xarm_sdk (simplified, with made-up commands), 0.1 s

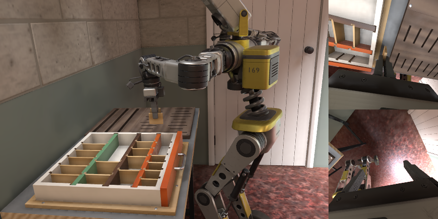R 270 -395 210, 0 0 -100, 0 -100 0, 110. L 225 380 105, -4 -3 -100, 43 -90 1, 5. Base. Camera -431 1212 455, 57 -77 -30, -82 -58 -6
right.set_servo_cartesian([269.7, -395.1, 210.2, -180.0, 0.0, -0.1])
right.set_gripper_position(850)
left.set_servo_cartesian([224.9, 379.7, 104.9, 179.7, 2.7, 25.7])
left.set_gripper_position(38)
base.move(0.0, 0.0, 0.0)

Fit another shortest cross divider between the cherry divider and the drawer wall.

right.set_servo_cartesian([269.9, -395.0, 210.5, -180.0, 0.0, -0.1])
left.set_servo_cartesian([189.4, 418.8, 104.9, 180.0, 2.9, 25.8])
left.set_gripper_position(0)
